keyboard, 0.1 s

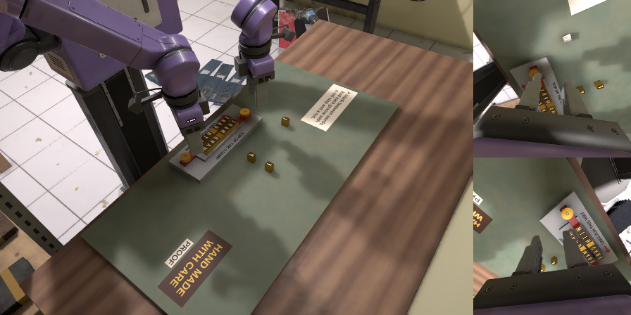R -141 562 529, -1 100 0, -38 -1 92, 37. L 5 563 674, 0 100 0, 35 0 -94, 38. Camera 687, -6 76 65, 100 8 0

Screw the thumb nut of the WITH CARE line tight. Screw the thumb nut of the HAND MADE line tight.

R> d2 r1 s2 q4 L> d2 r1 s1 q4
